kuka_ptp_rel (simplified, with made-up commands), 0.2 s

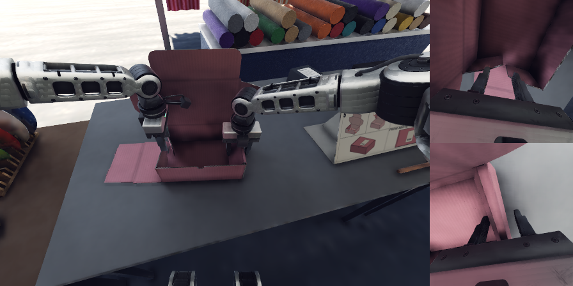R joints 86 18 -115 78 92 -63 59, 479 -79 37, 0 0 -100, 4 -100 0, 53. L joints 90 35 -108 90 89 -72 -31, 477 161 97, 1 0 -100, -100 -6 -1, 47. Torso joints 427. Base. Head 0 50. Camera 115 0 516, 64 0 -77, 0 -100 0

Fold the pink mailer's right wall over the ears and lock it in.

R: PTP_REL {A1 -0.12, A2 -0.85, A3 -1.31, A4 -0.53, A5 0.34, A6 1.41, A7 0.03}
R: GRIP(51.3)
L: PTP_REL {A1 0.28, A2 0.18, A3 0.18, A4 0.34, A5 0.18, A6 -0.25, A7 -0.01}
L: GRIP(52.5)
